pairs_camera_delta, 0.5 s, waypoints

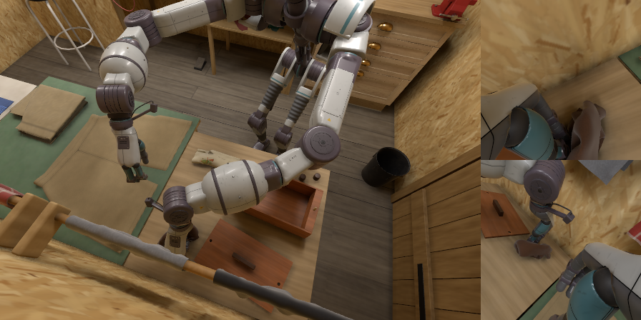R -344 28 805, -2 48 88, 3 88 -48, 40, tips 21 28 153, 30 88 155, 5 88 155. L -208 296 816, 2 28 96, 13 -95 28, 0, tips 20 -48 154, 29 -64 155, 6 -61 154. Camera 1690, 2 -48 -88

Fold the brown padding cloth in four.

R: position x=+0 y=+0 z=+0 grip=+1 thumb thumb_x=+0 thumb_y=+0 thumb_z=+0 middle middle_x=+0 middle_y=+0 middle_z=+0 | L: position x=+1 y=-4 z=-5 grip=+1 thumb thumb_x=+6 thumb_y=-39 thumb_z=-18 index index_x=-1 index_y=+27 index_z=-13 middle middle_x=+1 middle_y=+10 middle_z=-6
